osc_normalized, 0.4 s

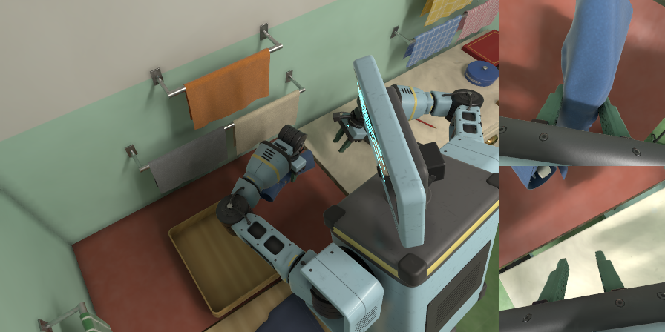R 447 -251 110, 11 32 -94, 94 -35 -1, 40. L 467 -2 120, -1 0 -100, -100 -5 1, 47. Base. Camera -16 511 1220, 45 -32 -83, -61 -79 -3

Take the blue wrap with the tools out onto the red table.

[0.000, 0.000, 0.000, 0.000, 0.000, 0.000, 0.27, 0.006, -0.156, -0.196, -0.007, 0.005, -0.173, 0.17, 0.000, 0.000, 0.000]
